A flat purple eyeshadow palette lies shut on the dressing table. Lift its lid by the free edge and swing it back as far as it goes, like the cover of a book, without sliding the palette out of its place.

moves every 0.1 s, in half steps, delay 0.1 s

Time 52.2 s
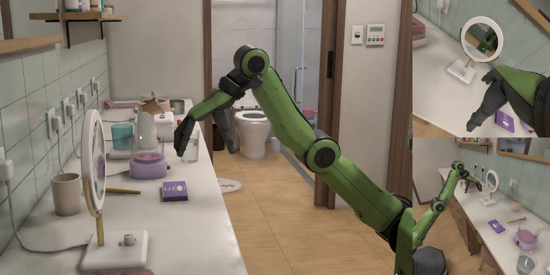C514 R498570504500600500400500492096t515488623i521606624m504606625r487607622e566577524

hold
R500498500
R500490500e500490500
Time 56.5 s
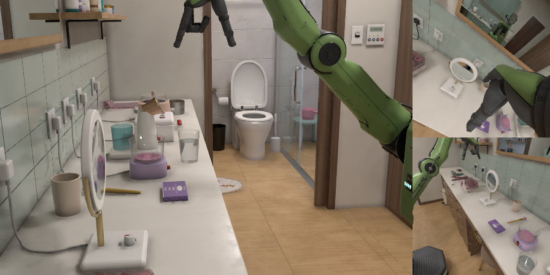C514 R498510503500600500400500492071t515488623i515605624m506543577r490540570e566517524

R485512511t500503501i500497501
R472524520498498501500t500517503i500483503m500500497r500500497
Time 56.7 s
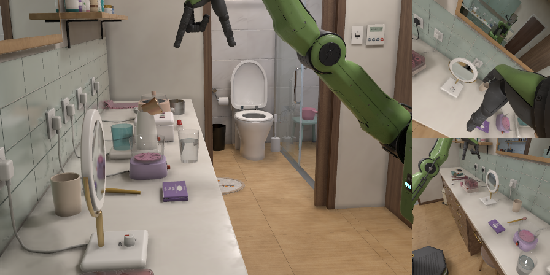C514 R498510504500600500400500492069t515489623i515603624m506543575r490540567e565517524

R461536531t500505501i500495501m500500499r500500499
R449550543500498500500t500514502i500486502m500500499r500500499
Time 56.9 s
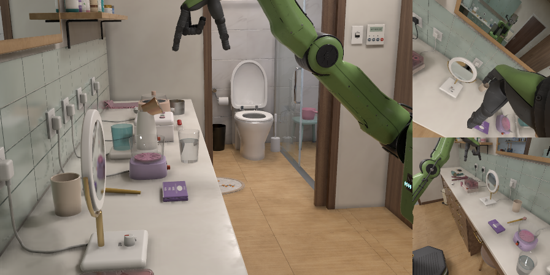C514 R495512505500600500400500491061t515494625i515598626m506543574r490540566e563520525

R444562553500498500500t500496499i500504499m500500501r500500501
R444572558501498502500t500503500i500497500
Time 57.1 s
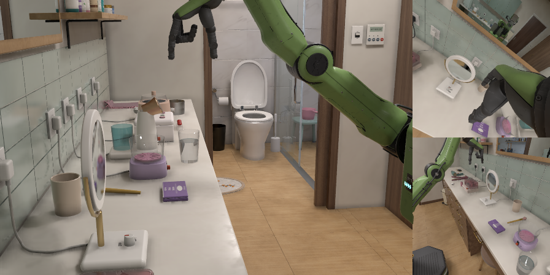C514 R490517510500600499400500491052t515501626i515592627m506543573r490540565e559525527

R445578560t500513500i500487500m500500498r500500498
R449580560503500503500t500497499i500502499m500500501r500500501
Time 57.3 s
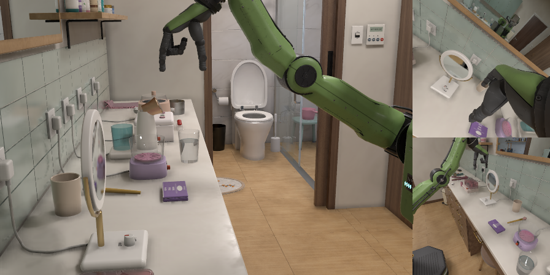C514 R484525516499600499401499490052t515501626i515592627m506543574r490540565e553533530

R458582561505500502500i500509498r500500501
R465584562505500502500
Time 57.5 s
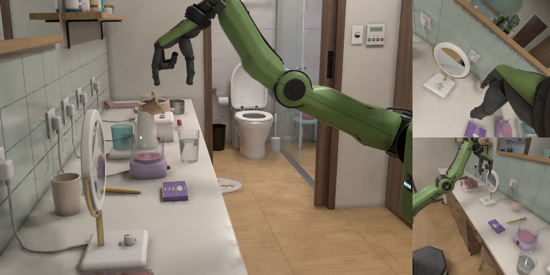C514 R478534522498600500401498490040t515508626i515584627m506543573r490540564e548541533

R468586563507502501500
R474588563507502501500
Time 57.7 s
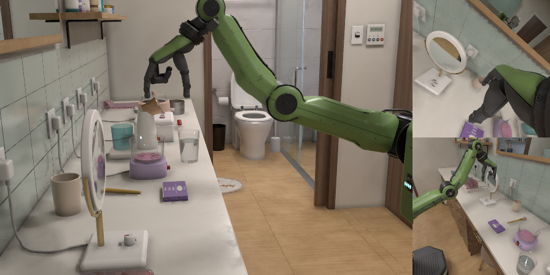C514 R474543529498600502401498490055t515499625i515594625m506543575r490540566e545551537

R480590562509502501500
R487592562511500500500
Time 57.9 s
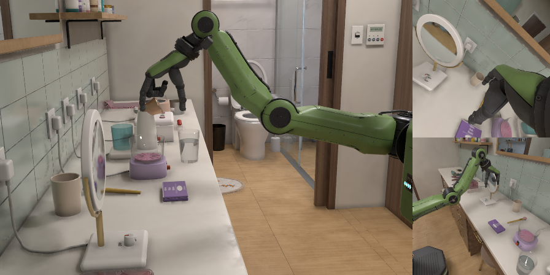C514 R471552535497600505400497490057t515498625i515596625m506543575r490540566e543559540

R490592560512500502500
R497594560512502502500
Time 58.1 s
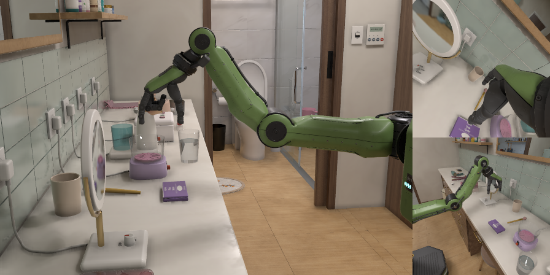C514 R470559540497600507400498491057t515498625i515596625m506543575r490540566e542569543

R503596559513502501500
R508596555515500500500
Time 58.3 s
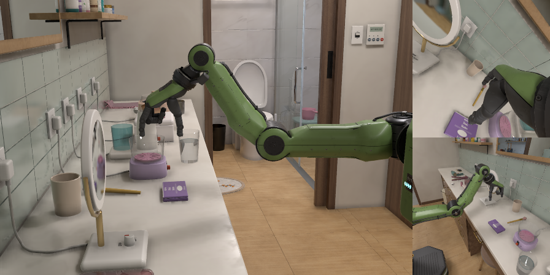C514 R469572548496599513400497491057t515498625i515596625m506543575r490540566e542579547

R513596553515500500500
R518594549514500498500
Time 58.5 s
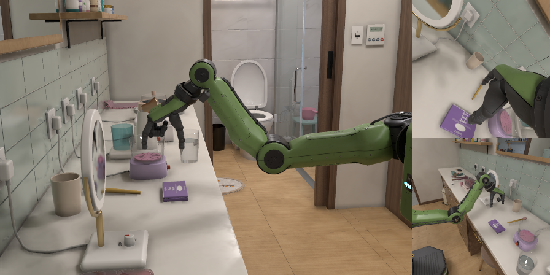C514 R469582554496598518400497491057t515498625i515596625m506543575r490540566e543589550

R519590542514498498500
R518580534513498499500
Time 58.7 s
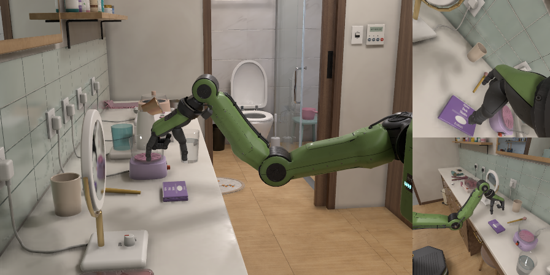C514 R471592560496597523400498491057t515498625i515596625m506543575r490540566e546598553

R515568522511498500500
R512550512
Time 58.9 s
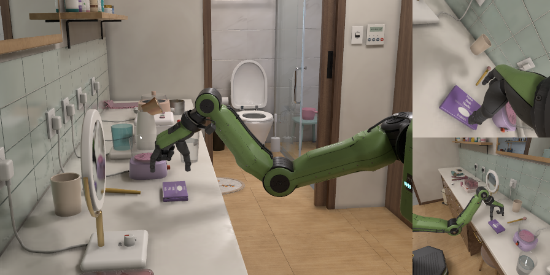C514 R473601564496596528401498490057t515498625i515596625m506543575r490540566e549606556

R507534506
R503520501502500499500
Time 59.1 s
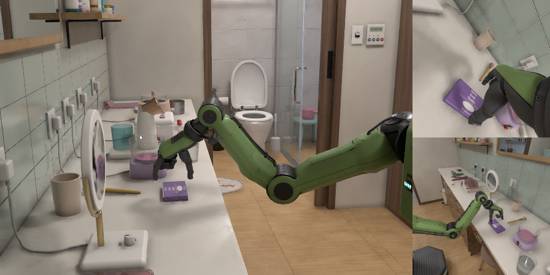C514 R474607565495595531401499489057t515498625i515596625m506543575r490540566e552611557

hold
hold
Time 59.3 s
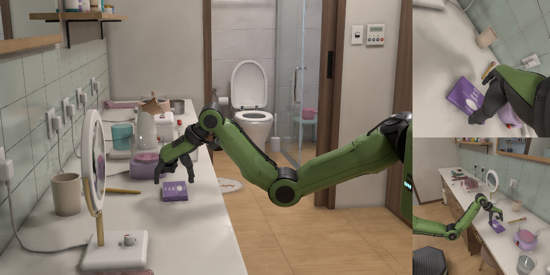C514 R475609566496595531401499489057t515498625i515596625m506543575r490540566e553613557

hold
hold
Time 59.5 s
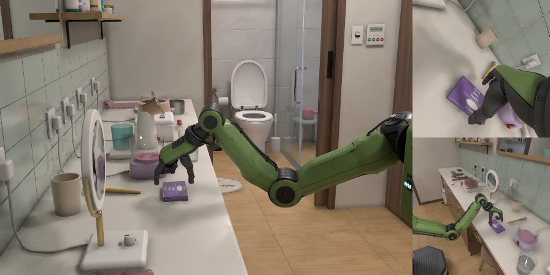C514 R475609566496595532401499489057t515498625i515596625m506543575r490540566e553613557

R502506499
R502514499
R502522499
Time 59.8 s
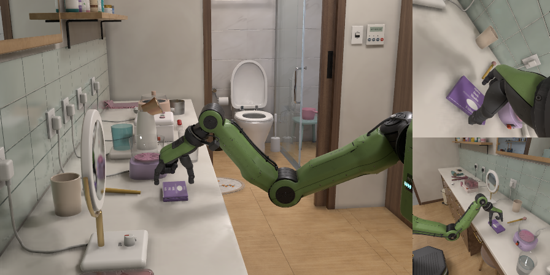C514 R475610566496595532401499489057t515498625i515596625m506543575r490540566e553613557

R500522500t500503500i500494501
R500518500t500511500i500488501
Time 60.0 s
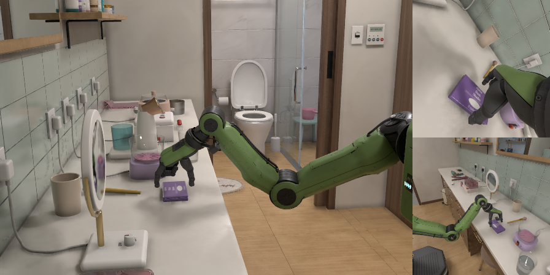C514 R475612566496595532401499489057t515498625i515596625m506543575r490540566e554615557

R500512500i500494500
Rt500504500i500497500
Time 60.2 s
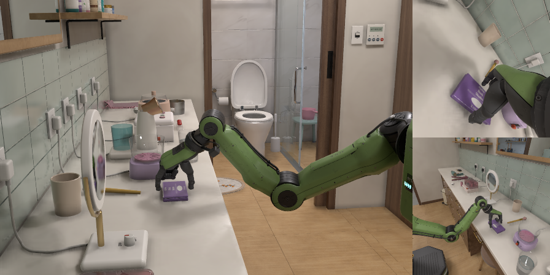C514 R475614566496595532401499489050t515502625i515590626m506543575r490540566e554616557

R500502500t500499500
Rt500503500i500494500m500500498r500500498
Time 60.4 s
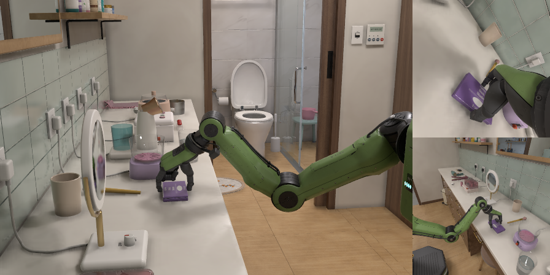C514 R475615566496595532401499489046t515505625i515588626m506543575r490540566e555616557

Rt500505500i500493500m500500497r500500497
R500498500500500496500t500507500m500500497r500500497
R497496499498500490500t500508500i500493500m500500497r500500497
